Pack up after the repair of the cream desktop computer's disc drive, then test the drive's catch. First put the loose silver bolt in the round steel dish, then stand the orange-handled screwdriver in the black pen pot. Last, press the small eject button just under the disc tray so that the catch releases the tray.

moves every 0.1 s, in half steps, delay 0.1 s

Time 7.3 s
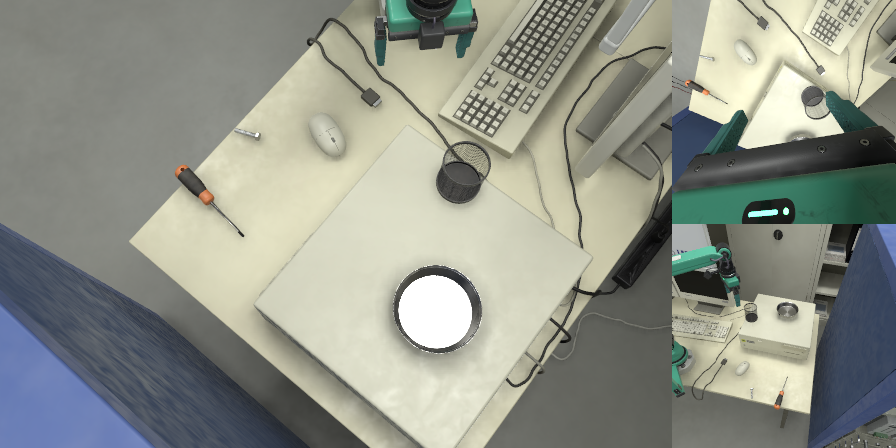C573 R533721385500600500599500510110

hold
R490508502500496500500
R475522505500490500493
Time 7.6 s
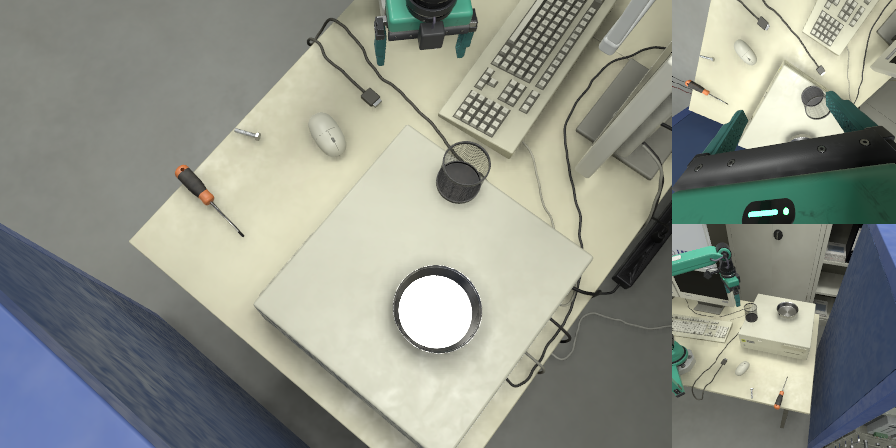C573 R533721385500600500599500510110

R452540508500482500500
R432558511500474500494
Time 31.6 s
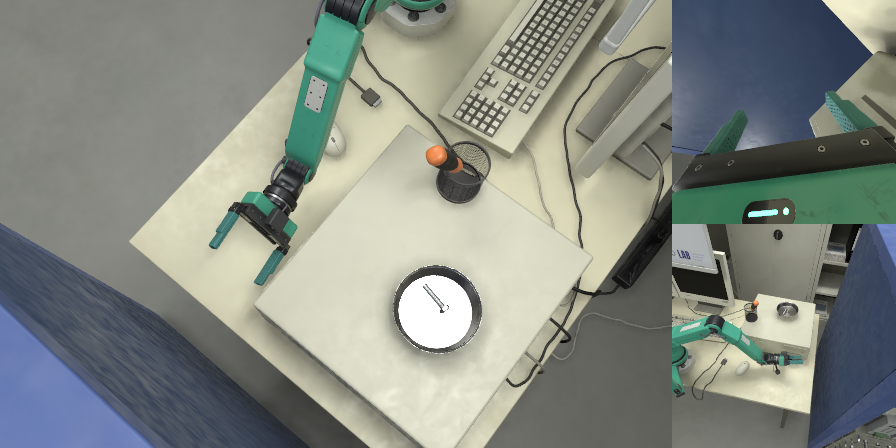C573 R454793320451491413559570460110

R519500480500496500500
R517500485
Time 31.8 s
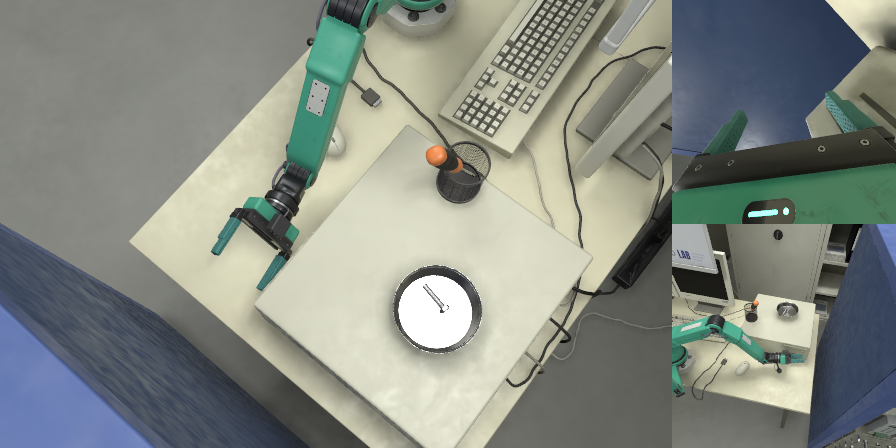C573 R455792317453491412559570461110

R510500490
hold
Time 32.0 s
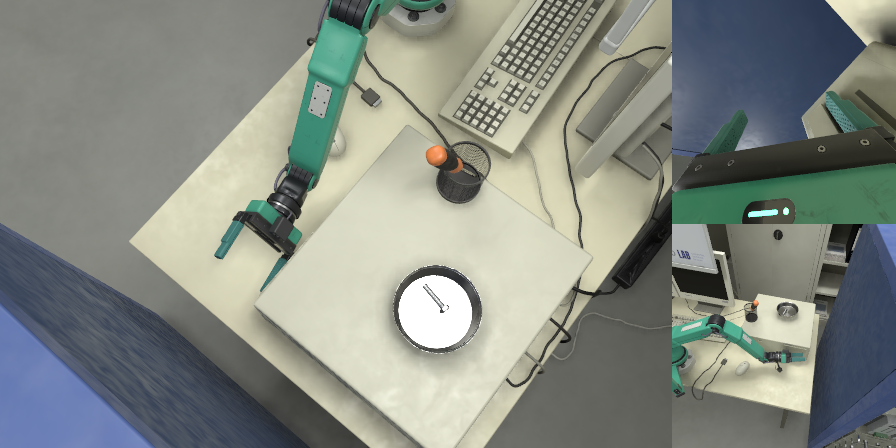C573 R457792316453491412560570461109

hold
hold
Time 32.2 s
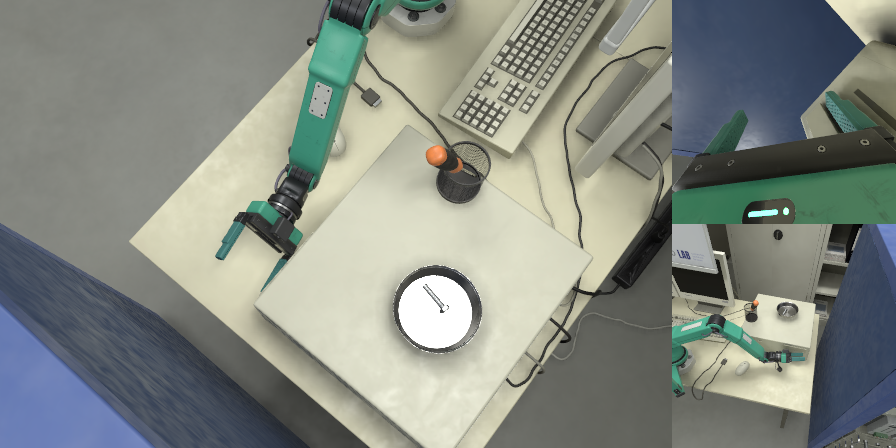C573 R457792316454491412560571462109

R491500508500502500500
R474498523500506500500
R455492543500510500500
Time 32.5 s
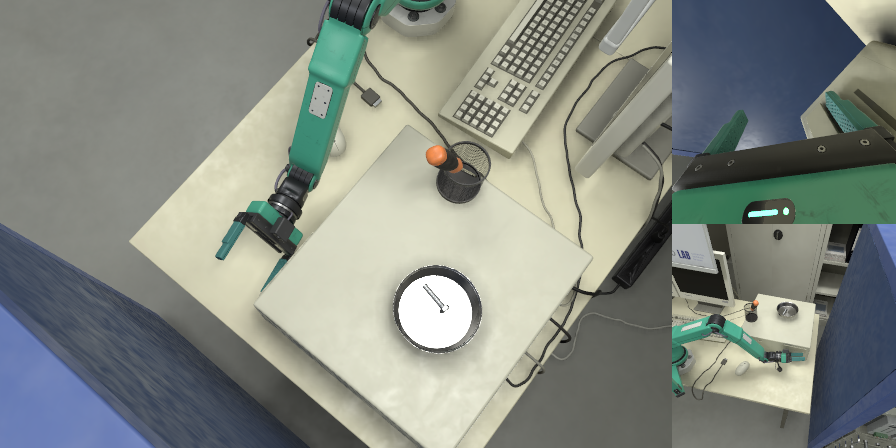C573 R457792316453491412559571462109

R443480557500512500500
R438462570500514500500
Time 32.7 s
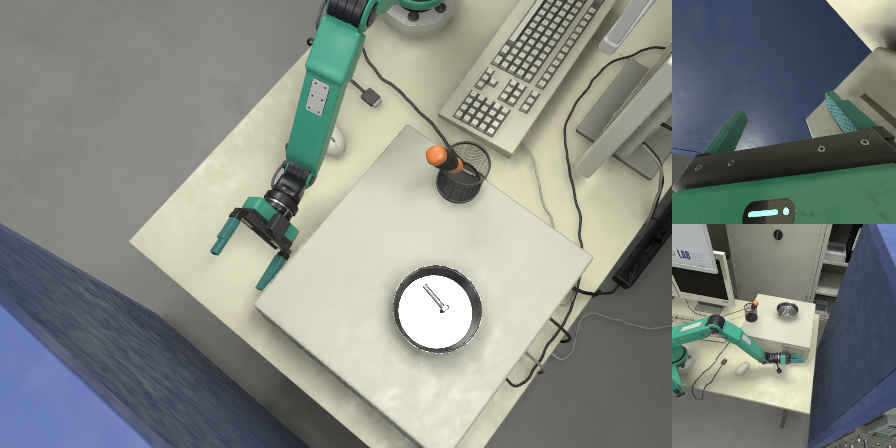C573 R453792319451491413558571460110

R437444580500514500500
R444436581498514499500
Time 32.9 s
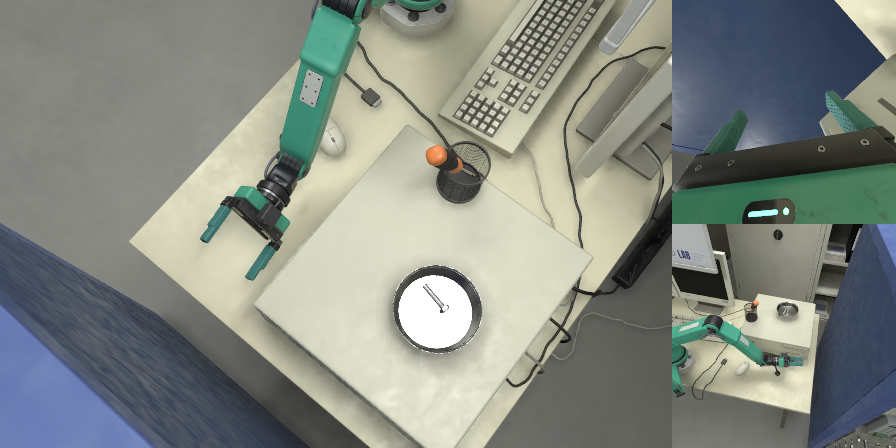C573 R450790323449491414557571459110

R455434574498512499500
R465444559500510500500
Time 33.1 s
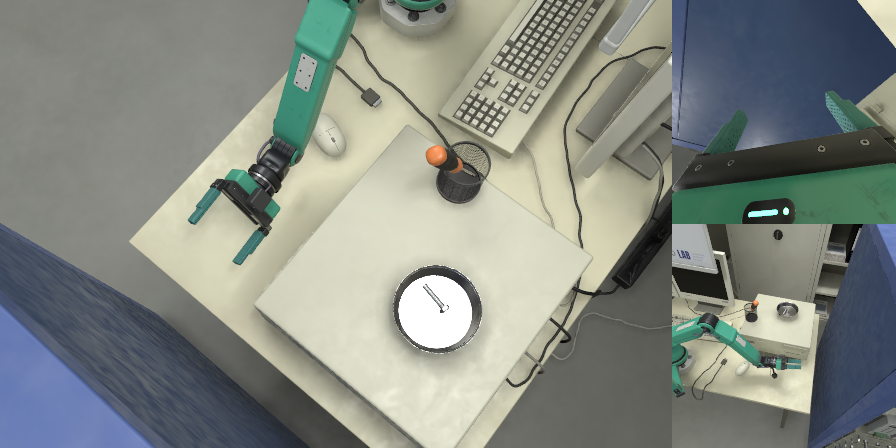C573 R444784331445491417555571456110

R476456542500508500500
R486474527
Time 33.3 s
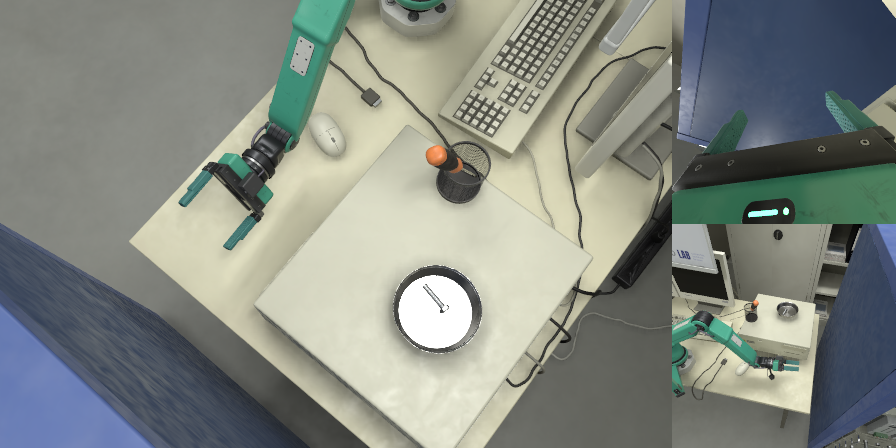C573 R440779337442491419554570454110

R493486512
hold
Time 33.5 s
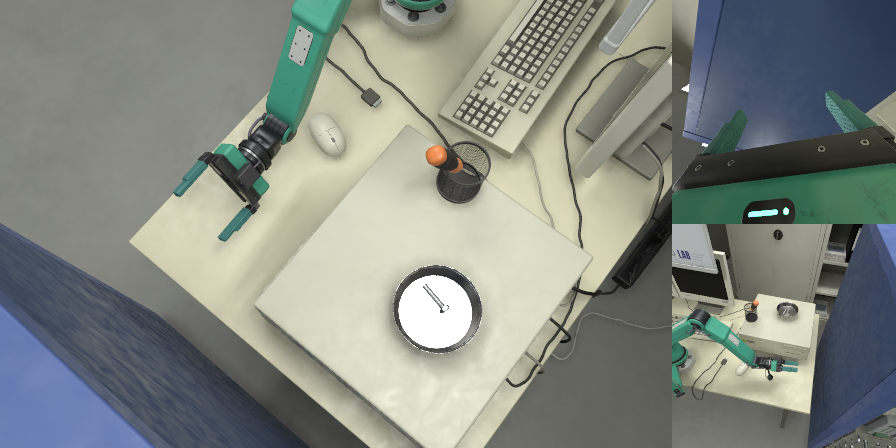C573 R439776339441491420553570453110

R499498502
hold
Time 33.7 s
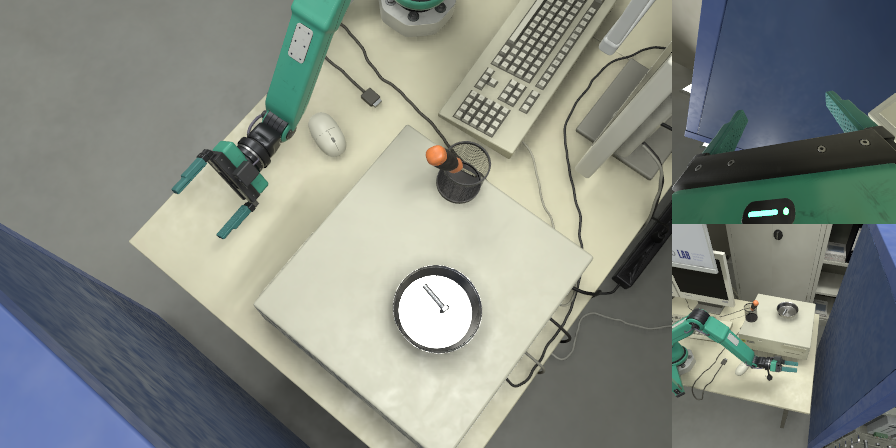C573 R439776340440492420553570453110

hold
hold
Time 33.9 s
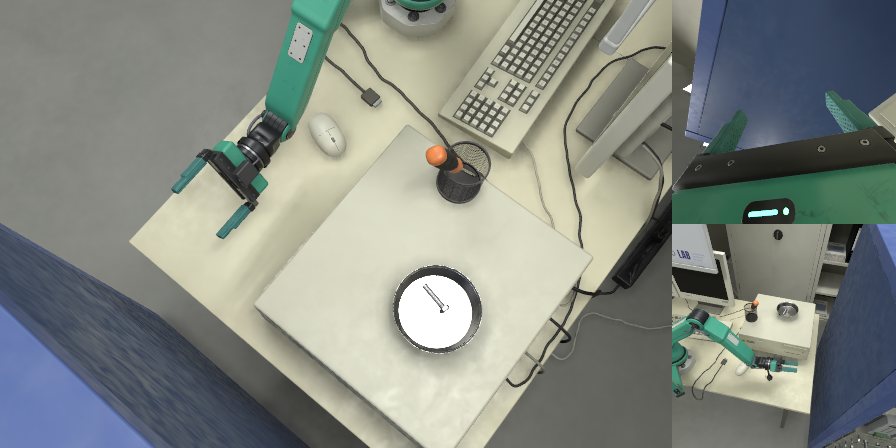C573 R439776340440491420553570453110

hold
hold
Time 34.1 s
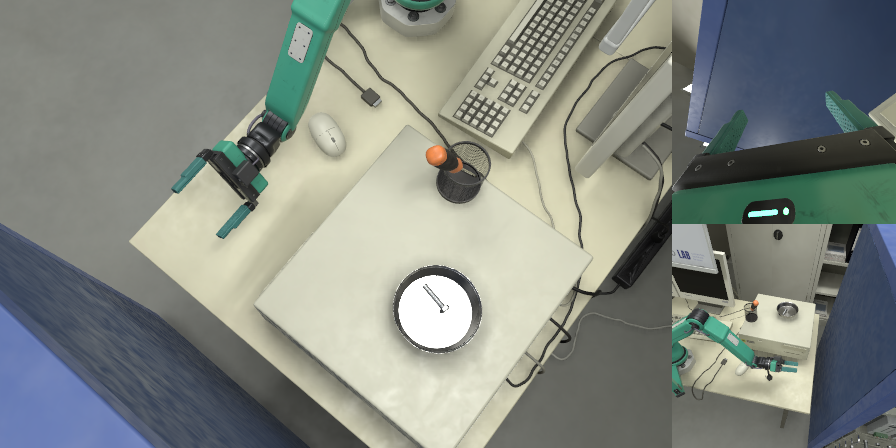C573 R439776340440491420553570453110

hold
hold
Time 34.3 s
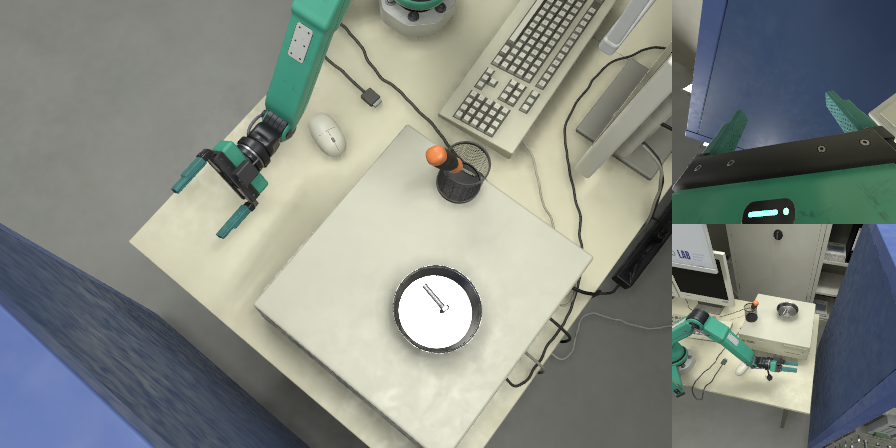C573 R439776340440491420553570453110

hold
hold
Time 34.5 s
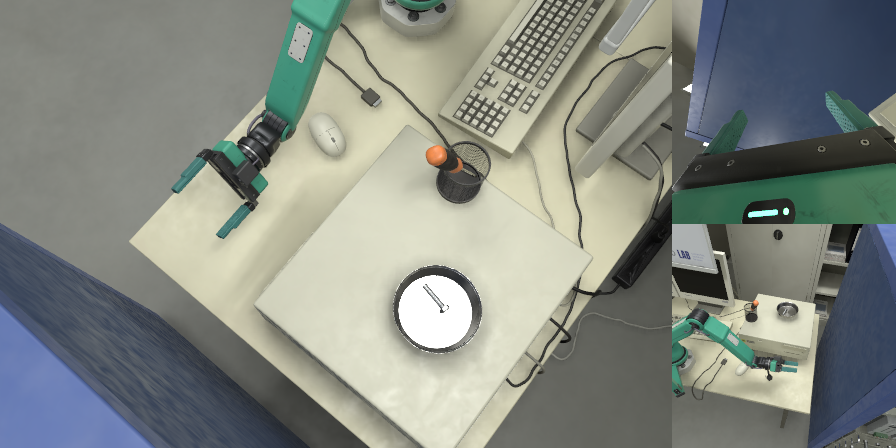C573 R439776340440491420553570453110

done
